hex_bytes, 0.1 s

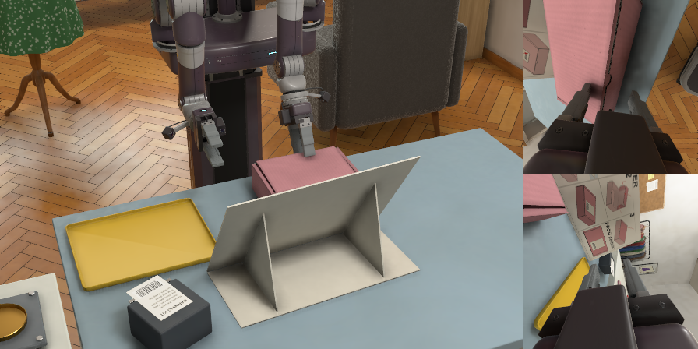R -123 883 1536, 31 14 -94, 1 -99 -15, 45. L 89 970 1683, 16 87 -48, -27 50 82, 70. Base. Camera 1044, -1 52 85, 100 2 0

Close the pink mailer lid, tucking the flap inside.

80080080080080080084580081E82980080080041C800800800
